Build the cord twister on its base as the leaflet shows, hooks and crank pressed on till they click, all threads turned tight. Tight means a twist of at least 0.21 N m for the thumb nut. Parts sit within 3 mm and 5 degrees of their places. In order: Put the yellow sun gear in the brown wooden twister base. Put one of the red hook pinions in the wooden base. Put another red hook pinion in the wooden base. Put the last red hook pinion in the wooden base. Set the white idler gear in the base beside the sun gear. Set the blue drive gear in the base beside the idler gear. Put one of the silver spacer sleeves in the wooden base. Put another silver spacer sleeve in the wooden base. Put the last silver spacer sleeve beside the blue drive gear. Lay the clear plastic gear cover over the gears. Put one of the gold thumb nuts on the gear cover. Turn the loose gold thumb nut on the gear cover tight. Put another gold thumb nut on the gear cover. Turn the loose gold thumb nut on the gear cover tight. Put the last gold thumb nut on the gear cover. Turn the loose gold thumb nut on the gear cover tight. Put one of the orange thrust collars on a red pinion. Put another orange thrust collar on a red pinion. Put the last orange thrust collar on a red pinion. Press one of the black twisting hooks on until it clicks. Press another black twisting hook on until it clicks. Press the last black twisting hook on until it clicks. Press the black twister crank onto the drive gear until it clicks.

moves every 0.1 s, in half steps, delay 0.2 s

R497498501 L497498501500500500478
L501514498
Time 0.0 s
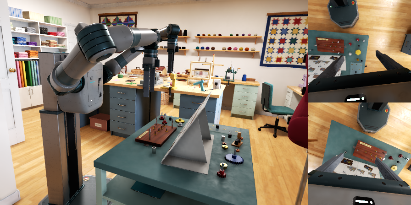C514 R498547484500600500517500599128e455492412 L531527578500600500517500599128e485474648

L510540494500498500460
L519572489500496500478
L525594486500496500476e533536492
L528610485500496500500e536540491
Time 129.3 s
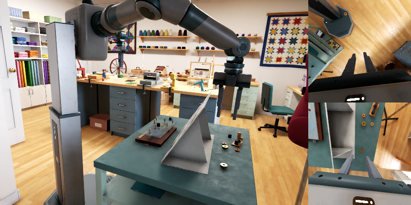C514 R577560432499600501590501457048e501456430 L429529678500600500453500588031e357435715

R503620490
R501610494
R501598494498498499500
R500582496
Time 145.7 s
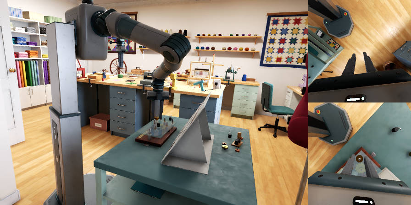C514 R510596534500600500595500533037e524492458 L429529679500600500453500588031e358435716

R498498499500374500500
R498498499500372500500
R498500499500372500500
R498500499500372500500
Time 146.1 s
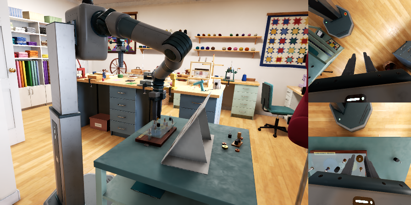C514 R510596534500600500544500590037e526490460 L429529678500600500453500588031e358435716

R498498499500374500500
R496498498500372500500
R498498499500372500500e512490513
R498498499500372500500
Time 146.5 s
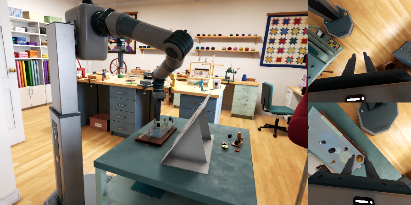C514 R510596534500600500467500595037e527489460 L429529678500600500453500588031e358435716

R500498500500380500500
R498498499500416500500
hold
hold
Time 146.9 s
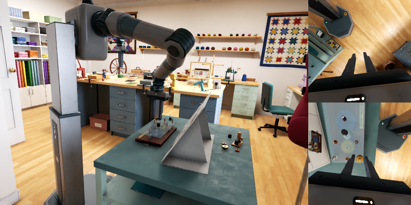C514 R510596534499600500410499544037e529487462 L429529678500600500453500588031e358435715

R498498499501498498463
hold
hold
hold
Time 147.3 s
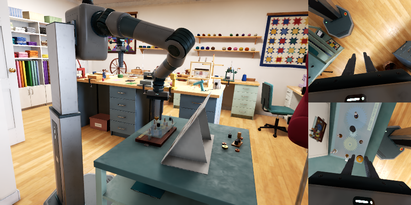C514 R510596534500600500404500527036e529486462 L429529678500600500453500588031e358435716

hold
hold
R498500499498546499500
R498500499498590499500
R498500499500620500500e496508498
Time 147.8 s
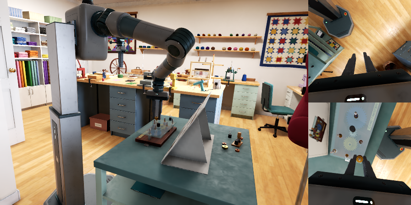C514 R510596534500600500404500528025e529486462 L429529679500600500453500588031e358435716

R498500499500628500500
R498500499500628500500
R498500499500630500500
R498500499500630500500
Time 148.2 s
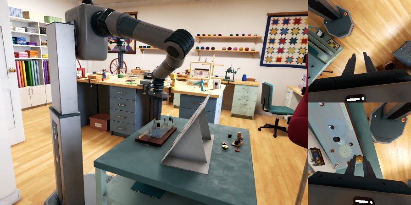C514 R510596534500600500446500584025e528488461 L429529678500600500453500588031e358435715

R498500499500630500500
R498500499500628500500
R498500499500628500500e495508497
R499500497500630500500
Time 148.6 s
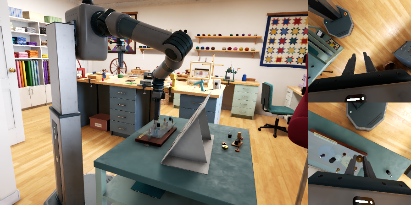C514 R510596534500600500522500598025e526490460 L429529678500600500453500588031e358435715

R499500497500630500500
R499500497500630500500
R499500497500630500500
R499500497500630500500
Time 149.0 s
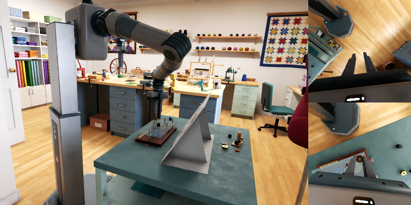C514 R510596534500600500585500553025e525491459 L429529679500600500453500588031e358435716

R498500499500630500500e495510497
R498500499500630500500
R498500499500628500500
R498500499500628500500
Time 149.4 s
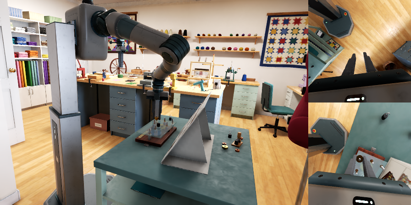C514 R510596534500600500597500476025e523493458 L429529679500600500453500588031e358435716

R499500497500630500500
R499500497500630500500e494510499
R498500499500630500500
R498500499500630500500
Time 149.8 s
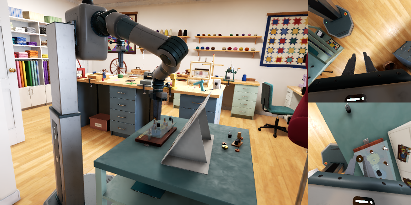C514 R510596534500600500550500414025e521495456 L429529679500600500453500588031e358435716

R498500499500630500500
R498500499500628500500
R498500499500628500500
R498500499500630500500e492512498
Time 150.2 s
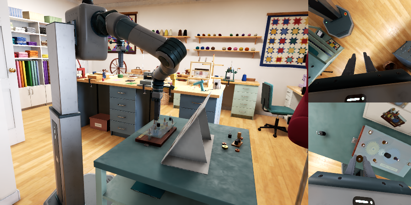C514 R510596534500600500473500404025e520497456 L429529678500600500453500588031e358435716

R498500499500622500500
R498500499500586500500
R498500499500544500512
hold
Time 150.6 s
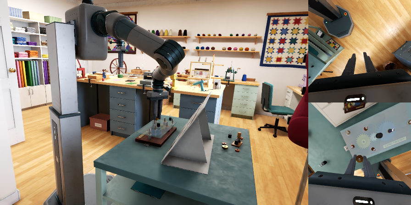C514 R510596534500600500414500449025e518499455 L429529678500600500453500588031e358435716

hold
R498498499
R498498499500492500500
R498498499500456500500
R498498499500414500500
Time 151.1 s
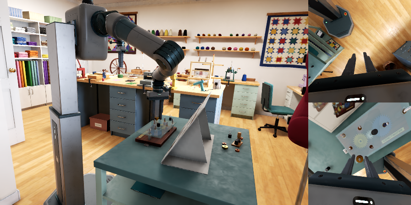C514 R510597534500600500409500459037e517500454 L429529678500600500453500588031e358435716

R498498499500384500500
R498498499500374500500
R498498499500374500500
R498498499500374500500e515486510
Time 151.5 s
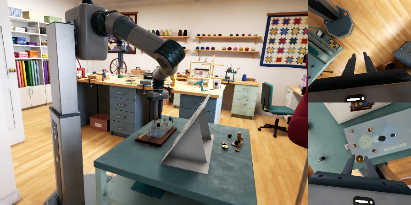C514 R510597534500600500433500425037e518499455 L429529678500600500453500588031e358435716

R498498499500372500500
R498498499500372500500
R498498499500372500500
R498498499502374501500
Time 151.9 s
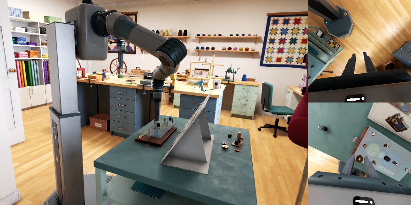C514 R510597534500600500505500400037e521496456 L429529678500600500453500588031e358435716

R498498499502372501500
R498498499500372500500
R498498499500372500500e513488511
R498498499500374500500
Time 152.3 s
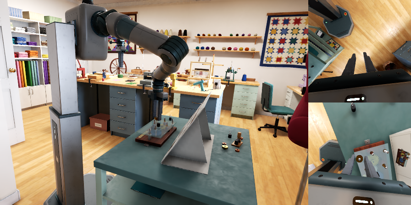C514 R510596534500600500574500433037e522495457 L429529678500600500453500588031e358435716

R500498500500374500500
R498500499500372500500
R498498499500372500500
R496498498500372500500
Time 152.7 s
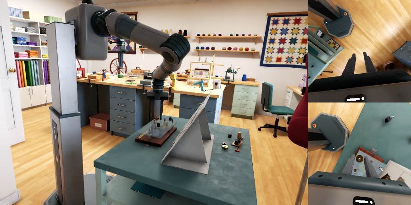C514 R510596534500600500600500505037e524493458 L429529679500600500453500588031e358435716

R498498499500374500500e513488511
R498498499500374500500
R500498500500372500500
R498498499500372500500
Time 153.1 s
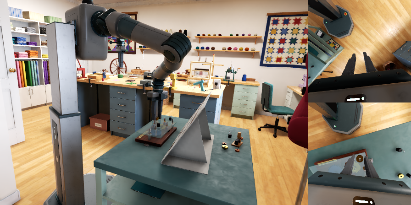C514 R510596534500600500567500574037e525491459 L429529678500600500453500588031e358435716

R498498499500372500500
R498500499500374500500
R498498499500372500500
R497498501500372500500e513490515
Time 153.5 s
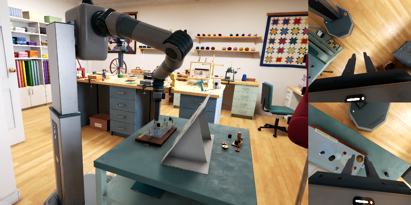C514 R510596534500600500495500600037e526489460 L429529679500600500453500588031e358435716

R498498499498372499500
R498498499498380499500
R498500499500416500500
R498498499500458500500
